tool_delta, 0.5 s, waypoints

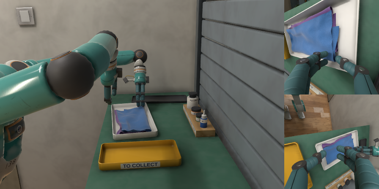R -124 307 930, -6 88 48, 7 -47 88, 26, tips 0 -22 145, 12 21 147, -12 21 147. L -20 441 1209, -1 87 -49, 0 49 87, 18, tips 0 18 145, 12 -17 147, -12 -17 146. Base. Camera 477, -1 31 95, 100 3 0

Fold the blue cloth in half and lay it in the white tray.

R500500500500500500501t500500500i500500500m500500500 L498488513t500500499i500500500m500500501 B500500500
